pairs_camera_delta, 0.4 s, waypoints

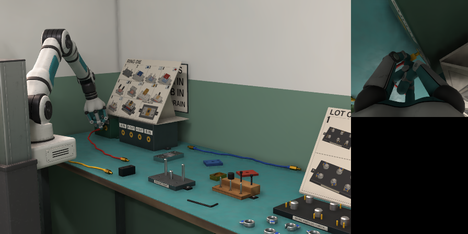R -369 48 2412, 23 94 27, 70 3 -71, 2, tips 0 -9 144, -22 7 86, -3 -4 129, -5 13 145, 14 6 110. Base. Camera 531, -1 -98 -18

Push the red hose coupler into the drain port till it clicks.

position x=+7 y=-3 z=+5 rotation rx=+0.9 ry=+0.3 rz=-1.5 grip=-2 thumb thumb_x=+0 thumb_y=+10 thumb_z=-6 index index_x=+2 index_y=+0 index_z=+8 middle middle_x=-6 middle_y=-9 middle_z=-12 ring ring_x=+3 ring_y=-12 ring_z=-7 little little_x=+6 little_y=+2 little_z=-13 | base forward=+0 left=+0 turn_left=+0.0
